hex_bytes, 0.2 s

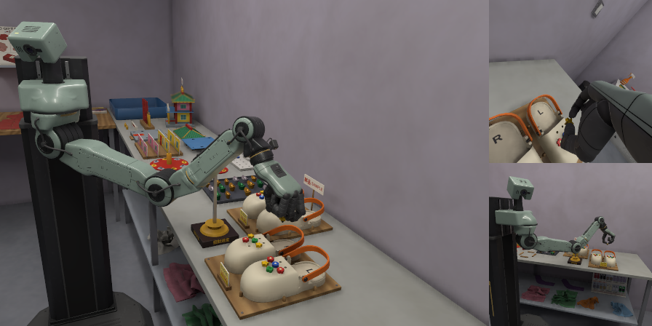R 122 473 911, 0 100 0, 71 0 -70, 6, tips 22 37 128, 25 71 131, 8 54 78, -14 51 69. Base. Camera 667, 1 33 95, 100 -4 0

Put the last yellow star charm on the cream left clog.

76C8BE8CB8017FF8C7FFF800800800800800800800800800800800800800800800
